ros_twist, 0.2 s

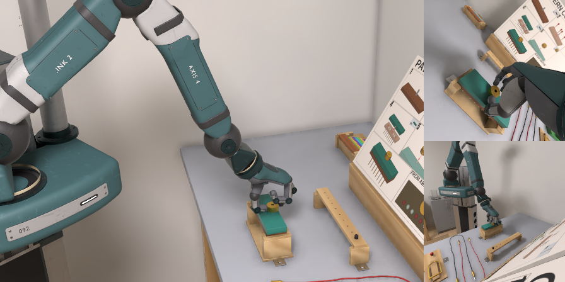R 263 490 75, 0 0 -100, 41 91 0, 16, tips 15 26 107, 21 69 108, 6 45 69. Base. Camera 1064 -380 837, -67 59 -44, 68 73 -6

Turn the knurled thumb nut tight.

twist: {linear: {x: 0.000, y: 0.000, z: 0.000}, angular: {x: 0.00, y: 0.00, z: 0.00}}
gripper: {position: 0.011}
thumb: {thumb_x: -0.036, thumb_y: 0.012, thumb_z: 0.000}
index: {index_x: 0.029, index_y: -0.015, index_z: 0.000}
middle: {middle_x: 0.000, middle_y: 0.000, middle_z: 0.000}
cmd_vel: {linear: {x: 0.000, y: 0.000}, angular: {z: 0.00}}
